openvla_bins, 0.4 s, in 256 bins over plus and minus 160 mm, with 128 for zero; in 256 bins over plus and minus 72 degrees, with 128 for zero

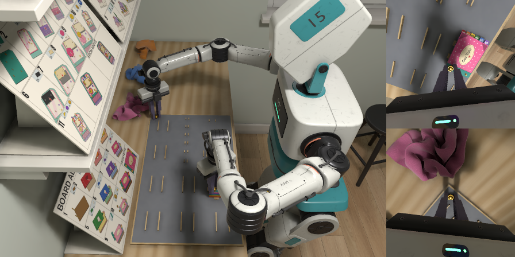R -171 -59 1525, -1 70 71, 86 -36 36, 17. L 76 215 1202, -1 71 71, 84 -37 38, 17. Base. Camera 1863, 1 -70 -71

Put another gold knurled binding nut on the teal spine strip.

128 128 128 128 128 128 16 128 128 128 128 128 128 64 128 128 128
